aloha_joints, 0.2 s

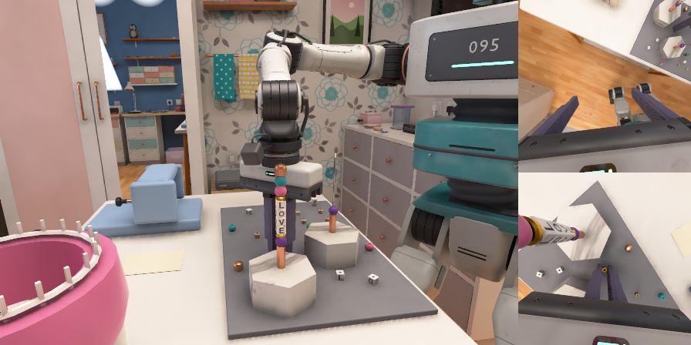R joints 96 22 -114 76 -78 71 -143, 538 -133 801, 0 0 -100, 24 -97 0, 13. L joints 131 55 -100 115 -59 101 -118, 355 234 1065, 0 0 -100, 0 -100 0, 128. Torso joints 306. Base. Camera 868 231 1078, -60 -76 -25, -78 63 -2
[2.278, 0.955, -1.740, 2.010, -1.027, 1.769, -2.067, 1.00, 1.683, 0.385, -1.990, 1.327, -1.368, 1.234, -2.503, 0.10, 0.306, 0.000, 0.000, 0.000]

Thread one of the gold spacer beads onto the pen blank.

[2.278, 0.955, -1.740, 2.009, -1.027, 1.769, -2.067, 1.00, 1.684, 0.385, -1.990, 1.327, -1.368, 1.234, -2.503, 0.08, 0.306, 0.000, 0.000, 0.000]
